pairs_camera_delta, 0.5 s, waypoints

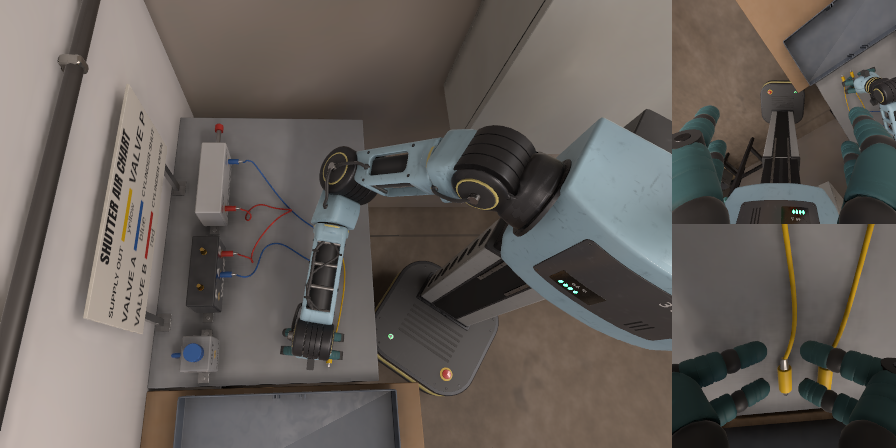R -54 276 939, -6 33 94, 99 10 3, 24, tips 19 -20 109, 19 20 109, -19 20 109, -19 -20 109. L 218 297 418, -6 36 93, -83 -54 15, 112, tips 19 66 131, 19 -66 131, -19 -66 131, -19 66 131. Base. Camera 1847, 6 -36 -93

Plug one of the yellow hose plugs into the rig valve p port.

R: position x=-1 y=+7 z=+20 rotation rx=-0.4 ry=+0.2 rz=+0.5 grip=+1 thumb thumb_x=+0 thumb_y=+0 thumb_z=+0 index index_x=+0 index_y=+0 index_z=+0 middle middle_x=+0 middle_y=-1 middle_z=+1 ring ring_x=+0 ring_y=+0 ring_z=+0 | L: position x=+0 y=+0 z=+0 | base forward=+0 left=+0 turn_left=+0.0
